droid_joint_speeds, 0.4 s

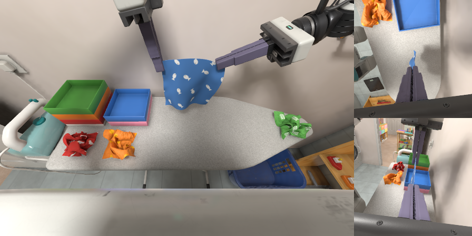R joints 118 62 -117 98 -13 59 101, 459 -122 1160, 0 91 -41, 100 0 0, 2. L joints 131 21 -112 85 -46 81 -34, 459 50 1152, 0 -17 -98, 100 0 0, 2. Torso joints 385. Base. Head 0 55. Camera 142 0 1343, 57 0 -82, 0 -100 0

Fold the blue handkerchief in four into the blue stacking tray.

[0.11, -0.12, -0.18, -0.06, -0.22, 0.00, 0.07, 1.00, -0.09, -0.16, -0.05, -0.08, -0.10, -0.06, 0.03, 1.00, 0.001, 0.000, 0.000, 0.000, 0.00, 0.00]
